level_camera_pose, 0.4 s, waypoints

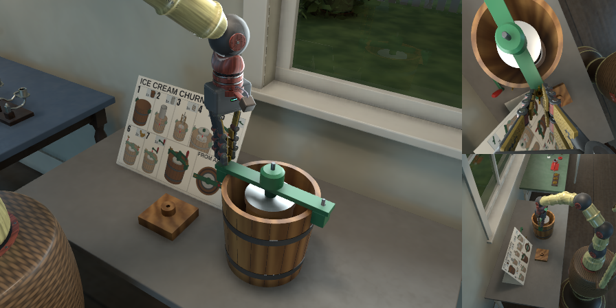R 0 540 798, 0 100 1, -85 0 -53, 15. Base. Camera 809, 1 56 83, 100 -2 0
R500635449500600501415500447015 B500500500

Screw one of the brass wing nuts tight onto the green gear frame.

R500635449500600501405500531000
